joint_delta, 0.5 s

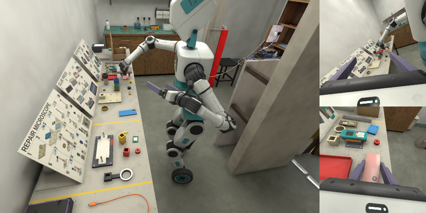R joints 92 24 -124 71 -113 89 133, 580 -374 860, 13 -71 -69, -98 -17 0, 57. L joints -44 23 78 143 -39 75 -70, 252 270 1141, 63 -77 -7, -74 -57 -35, 128. Torso joints 360. Base. Camera 243 1065 1596, -1 -80 -60, -100 -3 5

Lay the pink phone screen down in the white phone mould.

R557515512594496528489490 L500500500499500500500500 B500500500
